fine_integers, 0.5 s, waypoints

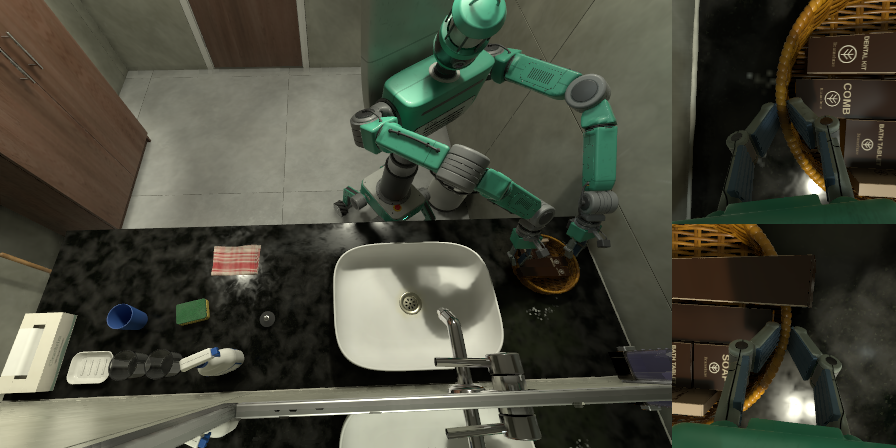R 643 -79 844, 42 -16 -89, -59 -79 -14, 9. L 735 102 843, 43 -18 -88, -29 -95 5, 9. Base. Camera 551 -796 1845, -35 26 -90, 58 82 1
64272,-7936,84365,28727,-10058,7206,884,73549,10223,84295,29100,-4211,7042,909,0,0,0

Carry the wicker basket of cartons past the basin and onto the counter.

64649,-8209,87180,29144,-9416,7264,0,72875,10394,87154,29315,-3455,7083,0,-7,-14,3
